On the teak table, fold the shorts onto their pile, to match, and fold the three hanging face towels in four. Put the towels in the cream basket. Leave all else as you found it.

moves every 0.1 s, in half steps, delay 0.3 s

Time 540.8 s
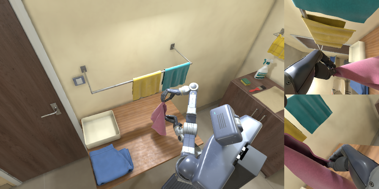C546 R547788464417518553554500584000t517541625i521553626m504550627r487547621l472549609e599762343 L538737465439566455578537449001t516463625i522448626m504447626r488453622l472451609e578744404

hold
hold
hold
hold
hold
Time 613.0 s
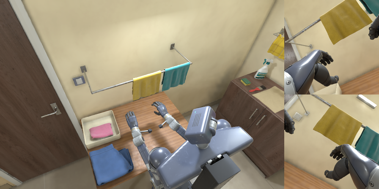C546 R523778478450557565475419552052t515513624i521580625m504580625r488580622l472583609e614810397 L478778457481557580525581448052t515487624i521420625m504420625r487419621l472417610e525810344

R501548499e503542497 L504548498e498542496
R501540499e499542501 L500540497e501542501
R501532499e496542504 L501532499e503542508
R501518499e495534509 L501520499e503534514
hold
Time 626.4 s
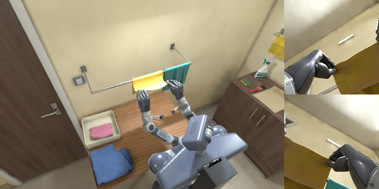C546 R545698473442490581504400491000t516542625i522553626m502549626r488547622l473549609e614794453 L500698450473490596496599509000t515464626i522450626m502451626r488453622l473451609e567779399

R507462484491500497500 L504462484
R504474490 L503476489496498499500
R501486493499500499500 L501488493e505480494
hold
L500498497
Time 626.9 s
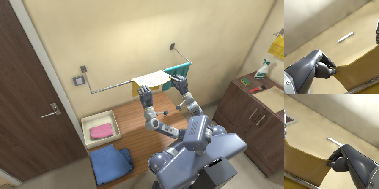C546 R547683467442502581499400502000t516542625i522553626m502549626r488547622l473549609e608770463 L502683445474502596501600498000t515464626i522450626m502451626r488453622l473451609e572755400

hold
hold
hold
hold
L498500493
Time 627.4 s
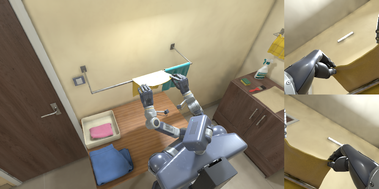C546 R547682467442503581498400503000t516542625i522553626m502549626r488547622l473549609e608767463 L502682445473503596501600497000t515464626i522450626m502451626r488453622l473451609e573752400

hold
L498498496
hold
hold
hold
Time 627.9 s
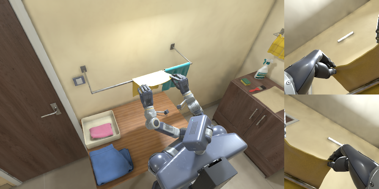C546 R547682467442503581498400503000t516542625i522553626m502549626r488547622l473549609e608767463 L502682445473503596501600497000t515464626i522450626m502451626r488453622l473451609e573752400

R500496497e507494501
R500492497e506490500 L500492497e499490501
R500482497e503484500 L500482497e499480501
R500472494e500474500 L500472494e499472501
R500462494e500464500 L500464494e497464503
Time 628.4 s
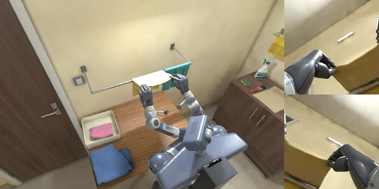C546 R547682467442503581498400503000t516542625i522553626m502549626r488547622l473549609e608767464 L501682445473503596501600497000t515464626i522450626m502451626r488453622l473451609e573752400

R498454496e497456500 L500454497e497456503
R498452496e497454500 L500452497e497454503
R500454497e497458500 L498454496e497456503
R500460497e499464499 L500460494e497462503
R498462496e500464500 L501462496e499462501
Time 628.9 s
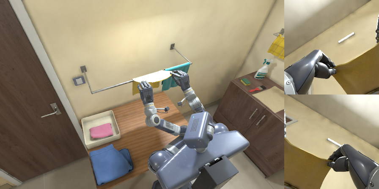C546 R547673467442503581498400503000t516542625i522553626m502549626r488547622l473549609e608758464 L502673445473503596501600497000t515464626i522450626m502451626r488453622l473451609e573744400

R500464494e500468500 L500466497e499466501
R501462496e500466500 L500464497e499464501
R501464496e501468499 L498466496e499466501
R498462496e501464499 L500462494e499462501
R498458496e500460500 L500456497e497458503
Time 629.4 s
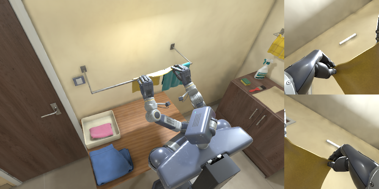C546 R547662467442503581498400503000t516542625i522553626m502549626r488547622l473549609e608747464 L502662445473503596501600497000t515464626i522450626m502451626r488453622l473451609e573733400

R498462496e500464500 L500460497e497462503
R500464497e499468499 L498464496e497464503
R500460497e500464500 L498462496e499462501
R500462494e500464500 L500464494e499464501
R500466494e500468500 L501466496e499466501
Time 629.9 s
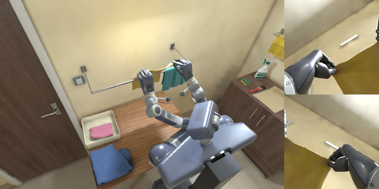C546 R547652467442503581498400503000t516542625i522553626m502549626r488547622l473549609e608737464 L502652445473503596501600497000t515464626i522450626m502451626r488453622l473451609e573723400

R498468496e501472499 L501470496e499470501
R500462497e501466499 L498464496e499464501
R500458497e500460500 L498458496e497456503
R498462496e500466500 L498462496e497462503
R498462496e500464500 L500462497e497464503
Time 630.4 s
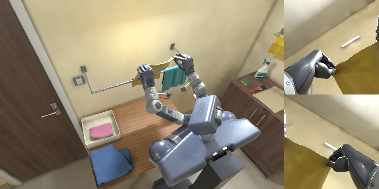C546 R547643467442503581498400503000t516542625i522553626m502549626r488547622l473549609e608728464 L502643445473503596501600497000t515464626i522450626m502451626r488453622l473451609e573713400

R500464494e500466500 L498464496e497464503
R501468496e501470499 L500468494e497468503
R500468494e501472499 L500468494e499468501
R498472496e503476497 L500472497e500470500
R498482496e503482497 L500482497
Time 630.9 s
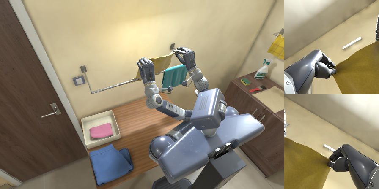C546 R547632467442503581498400503000t516542625i522553626m502549626r488547622l473549609e608717464 L501632445473503596501600497000t515464626i522450626m502451626r488453622l473451609e573703400

R500492497e501494499
hold
L498496496
hold
hold
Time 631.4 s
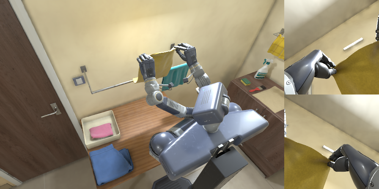C546 R547627467442503581498400503000t516542625i522553626m502549626r488547622l473549609e609712464 L502627445473503596501600497000t515464626i522450626m502451626r488453622l473451609e573697400

hold
hold
hold
R498498496
hold
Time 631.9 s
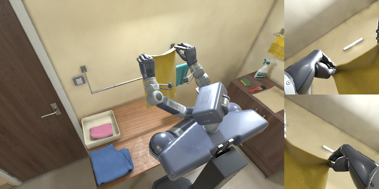C546 R547627467442503581498400503000t516542625i522553626m502549626r488547622l473549609e608712464 L502627445473503596501600497000t515464626i522450626m502451626r488453622l473451609e573697400

hold
hold
hold
hold
hold
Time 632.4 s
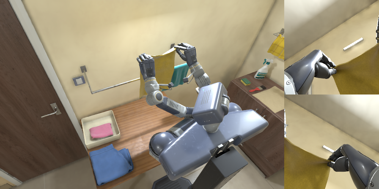C546 R547627467442503581498400503000t516542625i522553626m502549626r488547622l473549609e608712464 L502627445473503596501600497000t515464626i522450626m502451626r488453622l473451609e573697400

hold
hold
hold
hold
hold
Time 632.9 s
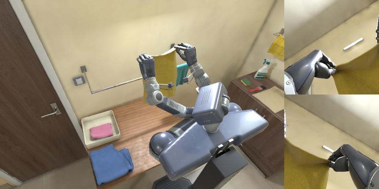C546 R547627467442503581498400503000t516542625i522553626m502549626r488547622l473549609e608712464 L502627445473503596501600497000t515464626i522450626m502451626r488453622l473451609e573697400

hold
hold
hold
hold
hold
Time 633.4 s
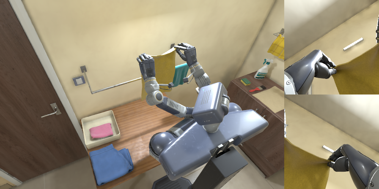C546 R547627467442503581498400503000t516542625i522553626m502549626r488547622l473549609e608712464 L502627445473503596501600497000t515464626i522450626m502451626r488453622l473451609e573697400

hold
hold
hold
hold
hold
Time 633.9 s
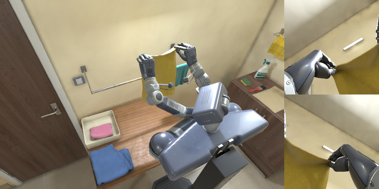C546 R547627467442503581498400503000t516542625i522553626m502549626r488547622l473549609e608712464 L502627445473503596501600497000t515464626i522450626m502451626r488453622l473451609e573697400

hold
hold
hold
hold
hold
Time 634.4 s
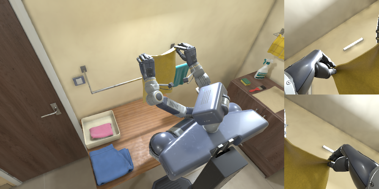C546 R547627467442503581498400503000t516542625i522553626m502549626r488547622l473549609e608712464 L502627445473503596501600497000t515464626i522450626m502451626r488453622l473451609e573697400

hold
hold
hold
hold
hold
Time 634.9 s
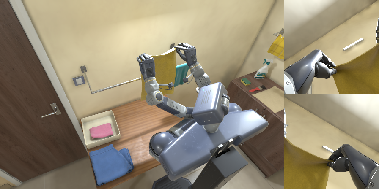C546 R547627467442503581498400503000t516542625i522553626m502549626r488547622l473549609e608712464 L502627445473503596501600497000t515464626i522450626m502451626r488453622l473451609e573697400

hold
hold
hold
hold
hold
